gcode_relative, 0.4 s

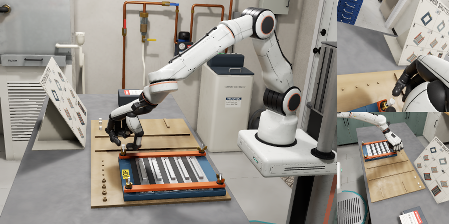R 696 144 70, 0 0 -100, 71 -71 0, 12, tips 24 43 155, 25 90 156, 9 62 102, -14 56 90, -31 56 83. Base. Camera 796 1361 645, -19 -92 -34, -98 18 5

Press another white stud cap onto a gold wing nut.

G91 G1 X3.3 Y-19.0 Z18.6 A0.0 B0.0 C0.0 S11.8
M100 (middle) 0.0 -0.3 2.1
M100 (ring) 0.1 0.3 1.5
M100 (little) -0.1 0.1 1.2
